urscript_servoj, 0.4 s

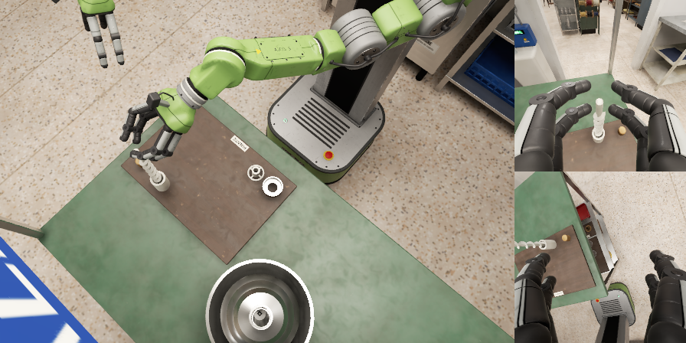R joints 22 20 57 48 142 140 -137, 630 -352 254, 34 14 -93, -33 -91 -26, 126, tips 18 -74 147, 18 74 147, -18 74 147, -18 -74 147. L joints -27 15 54 42 1 -58 120, 756 -90 277, 86 -23 -46, -25 -97 0, 25, tips 19 22 145, 18 -20 145, -18 -19 145, -18 20 145. Torso joints 780. Base. Camera 816 293 1033, -23 -20 -95, -67 74 1
servoj([0.3873, 0.3414, 0.9963, 0.8464, 2.4810, 2.4406, -2.3898]) # right
rq_move(0) # right
set_thumb([0.018, -0.074, 0.147]) # right
set_index([0.018, 0.074, 0.147]) # right
set_middle([-0.018, 0.074, 0.147]) # right
set_ring([-0.018, -0.074, 0.147]) # right
servoj([-0.4648, 0.2642, 0.9410, 0.7343, 0.0261, -1.0100, 2.0975]) # left
rq_move(204) # left
set_thumb([0.019, 0.022, 0.145]) # left
set_index([0.018, -0.020, 0.145]) # left
set_middle([-0.018, -0.019, 0.145]) # left
set_ring([-0.018, 0.020, 0.145]) # left
set_torso([0.780])
set_base([0.000, 0.000, 0.0000])

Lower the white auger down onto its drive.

servoj([0.3876, 0.3392, 0.9990, 0.8471, 2.4801, 2.4430, -2.3915]) # right
servoj([-0.4611, 0.3093, 0.8926, 0.6995, 0.0077, -0.9621, 2.0905]) # left
rq_move(191) # left
set_thumb([0.019, 0.023, 0.147]) # left
set_index([0.018, -0.024, 0.147]) # left
set_middle([-0.018, -0.024, 0.147]) # left
set_ring([-0.018, 0.024, 0.147]) # left
set_base([0.000, 0.000, -0.0001])
